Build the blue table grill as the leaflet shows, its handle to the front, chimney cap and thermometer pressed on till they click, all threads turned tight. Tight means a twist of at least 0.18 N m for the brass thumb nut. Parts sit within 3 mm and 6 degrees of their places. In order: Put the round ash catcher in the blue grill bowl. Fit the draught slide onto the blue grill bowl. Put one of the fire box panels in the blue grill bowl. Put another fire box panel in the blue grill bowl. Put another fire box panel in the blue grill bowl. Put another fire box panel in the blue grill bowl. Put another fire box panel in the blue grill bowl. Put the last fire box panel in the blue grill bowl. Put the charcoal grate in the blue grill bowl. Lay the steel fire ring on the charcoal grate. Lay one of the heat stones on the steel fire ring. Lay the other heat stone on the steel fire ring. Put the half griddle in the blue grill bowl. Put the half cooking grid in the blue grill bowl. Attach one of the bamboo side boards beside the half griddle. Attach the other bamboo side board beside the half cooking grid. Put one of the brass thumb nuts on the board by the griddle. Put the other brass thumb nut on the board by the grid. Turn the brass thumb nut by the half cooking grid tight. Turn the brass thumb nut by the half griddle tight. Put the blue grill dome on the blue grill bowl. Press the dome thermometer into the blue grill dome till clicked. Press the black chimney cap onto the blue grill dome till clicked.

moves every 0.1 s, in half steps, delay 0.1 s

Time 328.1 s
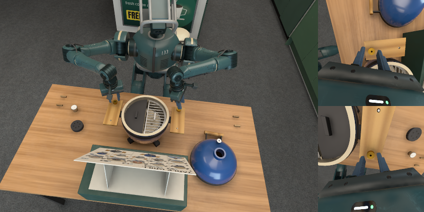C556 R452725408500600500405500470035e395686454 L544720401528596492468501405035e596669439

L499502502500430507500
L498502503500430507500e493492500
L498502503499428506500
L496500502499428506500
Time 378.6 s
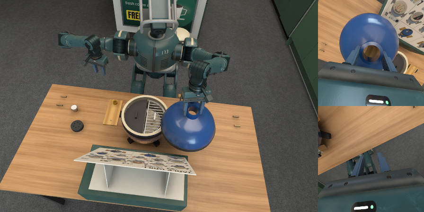C556 R426722454500600500406500533038e372699497 L542684369503596473401499485059e583667434

L394494555e461480507
L395494554498500499500e454484503
L395492554e447484503
L398494553498500499500e441486504
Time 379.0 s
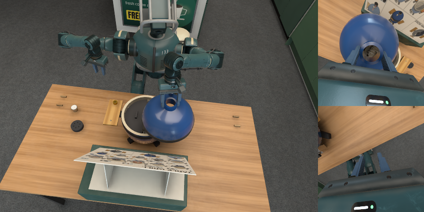C556 R426722454500600500406500533038e372699497 L519687380504596473401500484059e573664433

L402496551e438486507
L409500546499500502500e443490505
L431508538e458496503
L457514525498500499500e475500503
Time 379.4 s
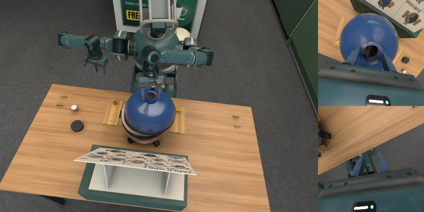C556 R426722455500600500406500533038e372699497 L500689388503596473401499483059e563663434

L483512513e488502500
L497504505e500502500
L502496504e503500502
Le500496504
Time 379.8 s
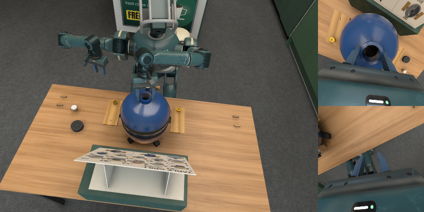C556 R426722454500600500406500533038e372699497 L496695390504596472401500484059e560664433

hold
hold
L501484503
hold
hold
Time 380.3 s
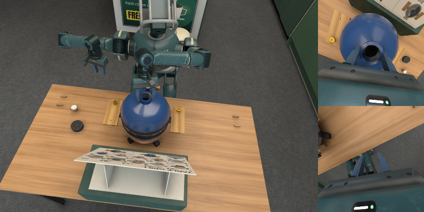C556 R426722454500600500406500533038e372699497 L496695390504596472401500484059e560664433

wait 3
L500484507
hold
hold
L501484505
hold
hold
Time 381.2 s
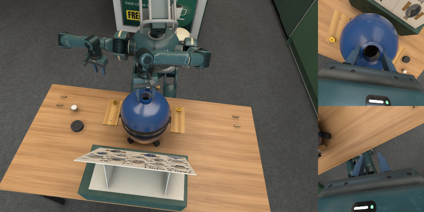C556 R426722454500600500406500533038e372699497 L497695390504596472401500483059e560664433

L501488505500500500500
L503492507
L503494507502500501500
L503492507503500499500
L501492505
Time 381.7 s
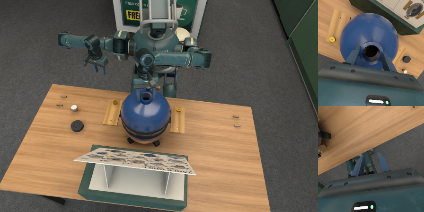C556 R426722454500600500406500533038e372699497 L497696391504596473401500483059e561665432

L501494505
L501496503
L501494503
L501496505
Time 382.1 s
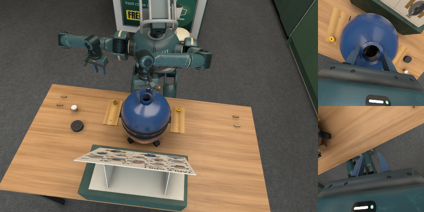C556 R426722455500600500406500533038e372699497 L497698391504596474401500483059e562665432

L503496507
L502496504
L502498504
L502502504
